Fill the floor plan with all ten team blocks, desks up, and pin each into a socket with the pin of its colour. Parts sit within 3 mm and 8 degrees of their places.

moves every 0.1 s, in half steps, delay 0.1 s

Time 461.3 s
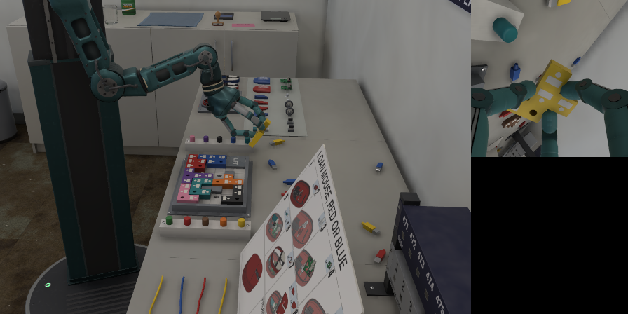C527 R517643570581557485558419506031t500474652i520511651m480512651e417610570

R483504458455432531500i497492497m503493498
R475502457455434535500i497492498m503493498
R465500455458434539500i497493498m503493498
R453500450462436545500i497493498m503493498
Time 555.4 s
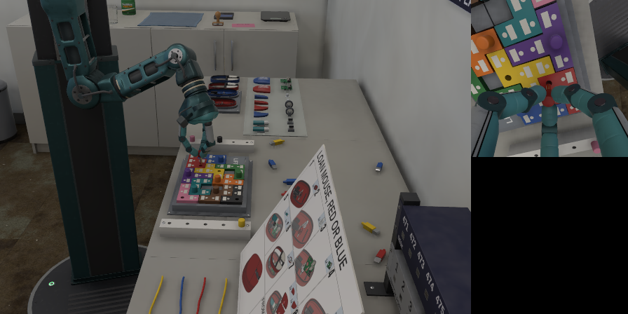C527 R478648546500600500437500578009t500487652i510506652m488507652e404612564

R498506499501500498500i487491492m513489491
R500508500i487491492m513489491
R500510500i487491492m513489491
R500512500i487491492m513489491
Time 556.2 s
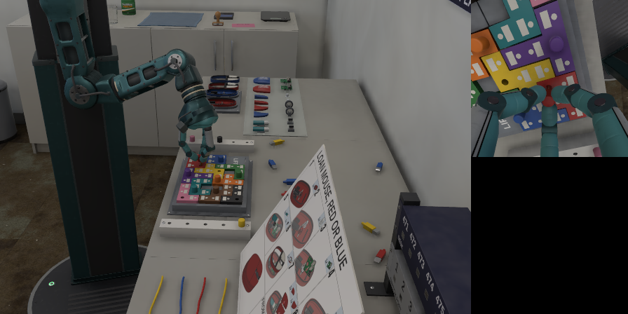C527 R478651546501600500437500578009t500487652i510506652m488507652e403612564

R498512499i487491492m513488491
R500512500i487491492m513488491
R500510500i487491492m513488491
R500506500i487491492m513488491
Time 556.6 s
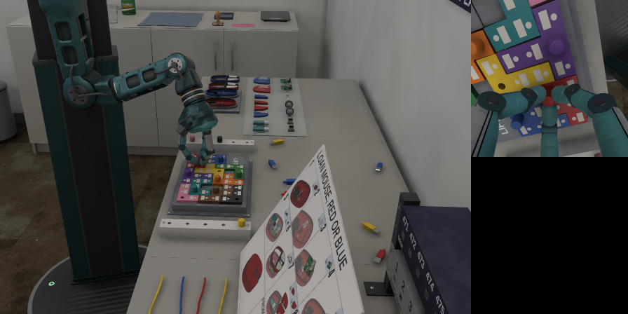C527 R477654546501600500437500578009t500487652i510506652m488507652e402612564

Ri488491492m513488491
Ri488491492m513488491
R500500500i488491492m513488491
Rt500509496i491493494m510491494
Rt500503499i497498498m503497498
R500498500t500499500i501500500m499500500
Rt500499500m499501500
R500496500t500498500i501501500m499501500
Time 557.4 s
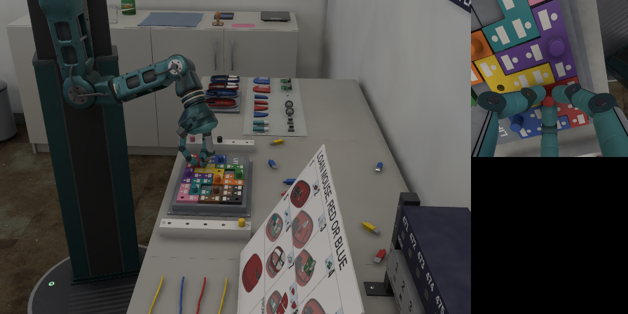C527 R477654545501600500437501578012t500486652i511506652m487508652e402612564

R500490500t500498500i502501500m498501500
R502484501t500494500i507504500m495503500
R504476508500496500500t500492500i509505500m494504500
R510470520500492500500t500494500
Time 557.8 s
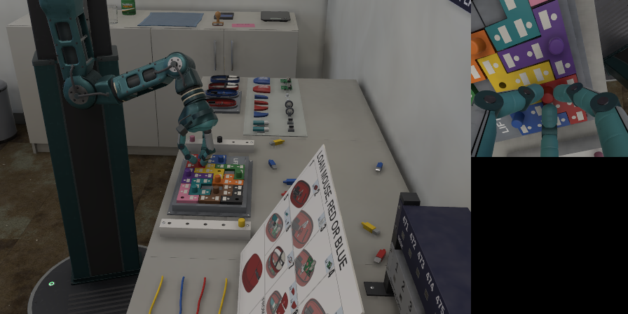C527 R478652546501600500437501578017t500483652i513508653m485509653e402612564

R518474545501486503500
R527482569501478503500
R534492592499470502500
R535498605499466502500
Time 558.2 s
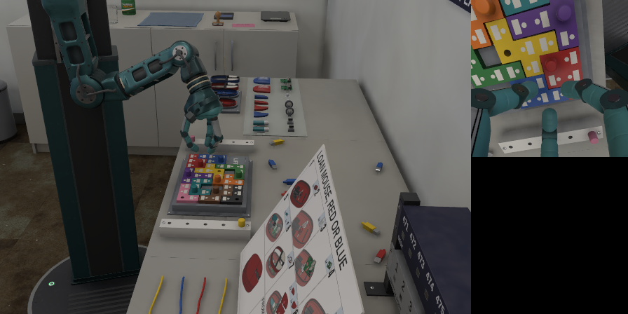C527 R481647555500600500429500570031t500477652i521512653m480512653e407612565

R532502604502466501500
R526504596503470499500
R517510572501478498500
R511514546501486498500
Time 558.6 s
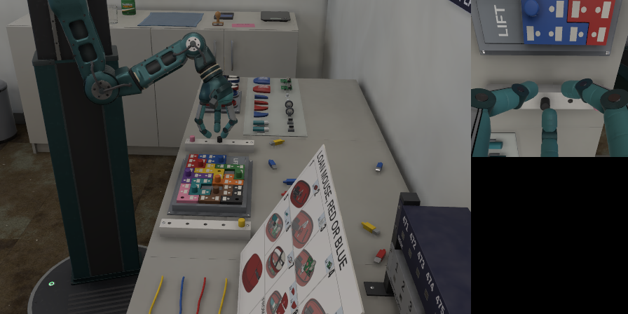C527 R488647577499600500414500551031t500477652i521512653m479512653e413611569

R505514521
R502512505
R500508500
hold
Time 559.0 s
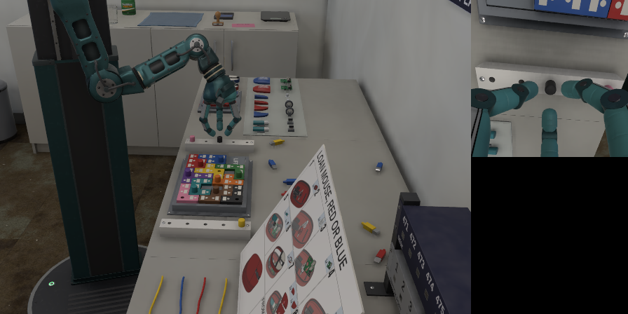C527 R490650583500600500411500545031t500477652i521512653m479512653e414610570

hold
hold
R498508499t500504500i495497500m505497500
R496518499
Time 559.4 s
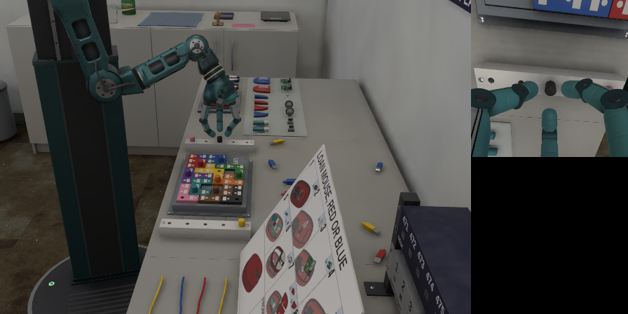C527 R490651583500600500411500546031t500477652i521512653m479512653e414610570

R498522499t500504500
R498520499t500504500i495497500m505497500
R498512499t500504500i495497500m505497500
R500504500t500504500i495497500m505497500
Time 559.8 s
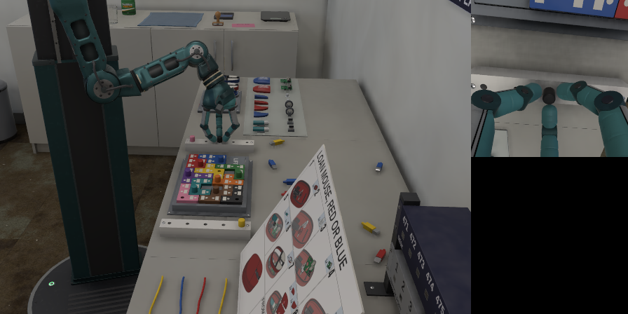C527 R489655583500600500411500546019t500482652i515509653m485509653e412611570

Rt500504500i495497499m505497499
R500500500t500504500i495497499m503498499
Rt500502499i496497498m504497498
Rt500506496i490494494m510494494
Rt500511494i485491491m515491491
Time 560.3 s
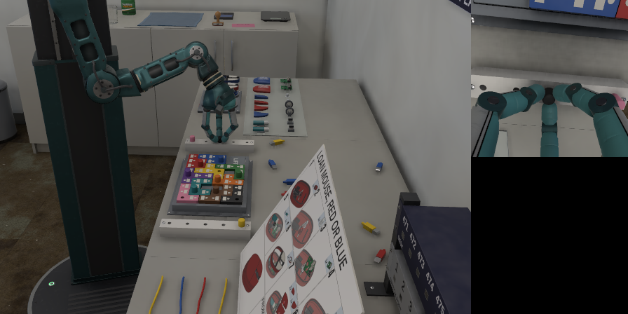C527 R489655583500600500411500546012t500485653i512507653m488507653e412611570

R500494500i485491490m516491490
R500484500
R500468500i486492491
R501458498
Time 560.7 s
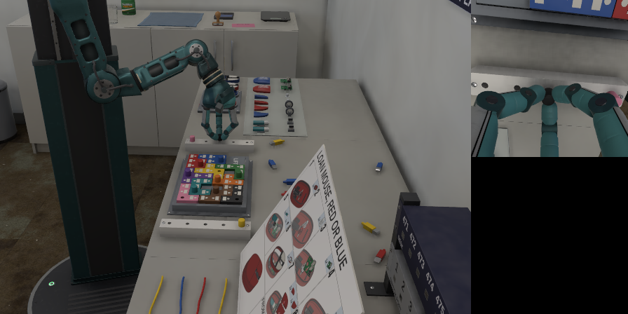C527 R489653583500600500411500546009t500486652i510506652m489506652e412611570

R505456487499504502500m514491491
R511458470499510502500
R520470443499518502500
R524484417497526503500
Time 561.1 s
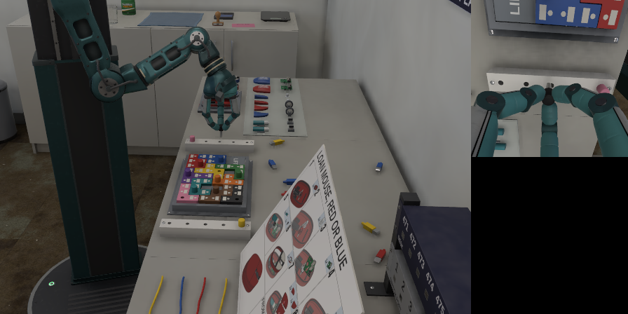C527 R491644579500600500413500550009t500486652i510506652m489506652e416610570

R527494397497532503500
R527498387499534502500
R526500382499534502500
R523500379497534501500
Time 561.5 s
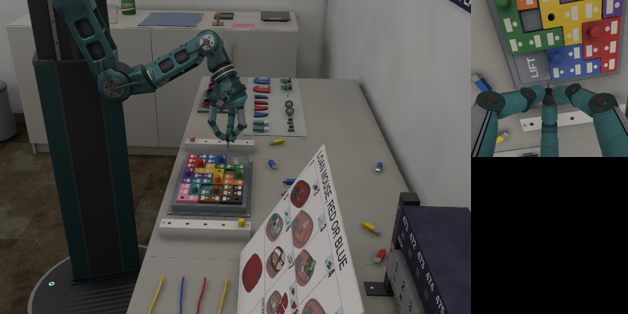C527 R496643556497600500428498569009t500486652i510506652m489506652e423608566

R519500379498534499500
R517500379499532497500
R514498380497530497500
R509498382497528497500
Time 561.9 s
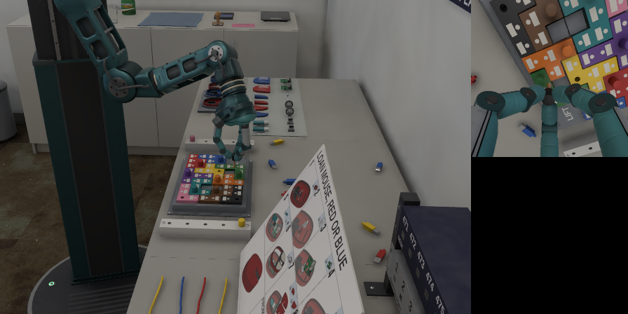C527 R501643529498600500447498585009t500486652i510506652m489506652e430605558

R505504396499524497500
R502510414499518496500
R501516443499512497500
R500520470499506497500
